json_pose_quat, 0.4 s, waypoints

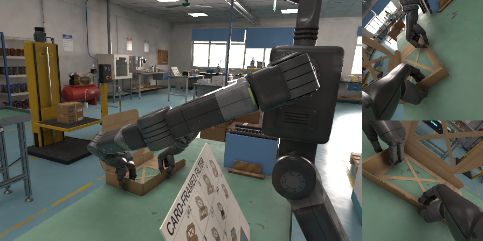R 455 -53 14, -13 12 -98, 99 -7 -14, 0, tips 16 38 124, 26 49 123, 5 50 122, -10 43 56, -22 42 51. L 544 117 20, 1 0 -100, 7 100 0, 11, tips 15 -36 122, 23 -61 123, 6 -63 123, -10 -42 57, -22 -41 52. Base. Camera -7 856 502, 40 -89 -23, -91 -41 4
{"right": {"position": [0.455, -0.053, 0.014], "rotation": [0.088, -0.733, -0.675, 0.006], "gripper": 0.000, "thumb": [0.016, 0.038, 0.124], "index": [0.026, 0.049, 0.123], "middle": [0.005, 0.050, 0.122], "ring": [-0.010, 0.043, 0.056], "little": [-0.022, 0.042, 0.051]}, "left": {"position": [0.544, 0.117, 0.020], "rotation": [0.004, 0.036, 0.999, -0.001], "gripper": 0.011, "thumb": [0.015, -0.036, 0.122], "index": [0.023, -0.061, 0.123], "middle": [0.006, -0.063, 0.123], "ring": [-0.010, -0.042, 0.057], "little": [-0.022, -0.041, 0.052]}, "base": [0.000, 0.000, 0.000]}

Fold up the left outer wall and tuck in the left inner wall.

{"right": {"position": [0.443, -0.056, 0.015], "rotation": [0.098, -0.736, -0.670, 0.018], "gripper": 0.002, "thumb": [0.016, 0.035, 0.124], "index": [0.027, 0.051, 0.123], "middle": [0.005, 0.052, 0.122], "ring": [-0.011, 0.043, 0.056], "little": [-0.021, 0.041, 0.051]}, "left": {"position": [0.544, 0.118, 0.049], "rotation": [0.002, 0.036, 0.999, 0.000], "gripper": 0.029, "thumb": [0.016, -0.024, 0.124], "index": [0.024, -0.069, 0.125], "middle": [0.006, -0.069, 0.125], "ring": [-0.010, -0.040, 0.068], "little": [-0.022, -0.040, 0.057]}}
